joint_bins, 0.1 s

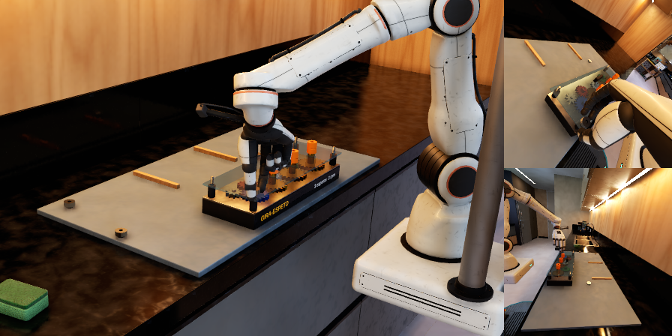R joints -44 4 116 -62 95 97, 439 192 112, -1 0 -100, 36 -93 0, 30, tips 21 41 177, 34 92 178, 9 92 178, -14 58 90, -31 57 82. Torso joints 526. Base. Camera -362 1471 736, 50 -79 -36, -83 -55 5

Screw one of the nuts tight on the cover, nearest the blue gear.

130 112 144 130 96 108 57 128 128 128 128 128 128 128 128 128 128 128 128 128 128 129 128 128 128 128
